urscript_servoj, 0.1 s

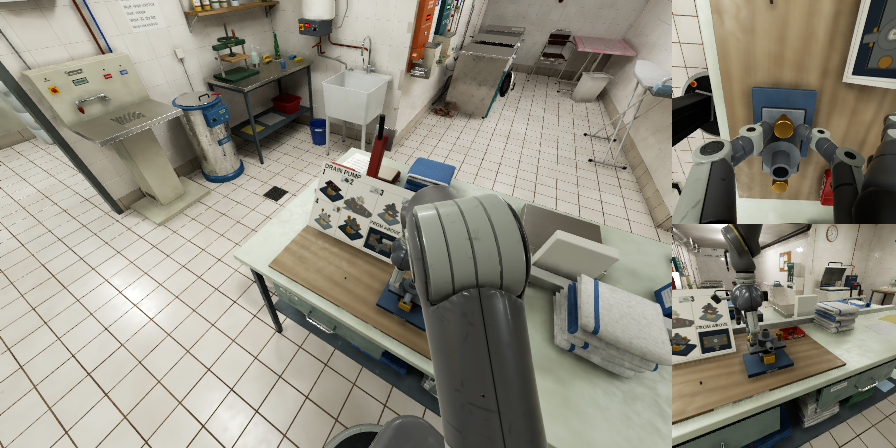R joints -61 40 -26 99 8 54 -1, 480 378 142, 0 0 -100, 98 21 0, 30, tips 0 -28 176, 30 125 157, 0 25 178, -30 125 156. Torso joints 884. Camera -2 212 874, 50 48 -72, 69 -72 0
servoj([-1.0713, 0.6939, -0.4488, 1.7290, 0.1451, 0.9456, -0.0239])
rq_move(205)
set_thumb([0.000, -0.028, 0.176])
set_index([0.030, 0.125, 0.157])
set_middle([0.000, 0.025, 0.178])
set_ring([-0.030, 0.125, 0.156])
set_torso([0.884])

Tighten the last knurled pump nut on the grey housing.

rq_move(220)
set_thumb([0.000, -0.024, 0.176])
set_middle([0.000, 0.021, 0.178])
set_ring([-0.030, 0.124, 0.157])
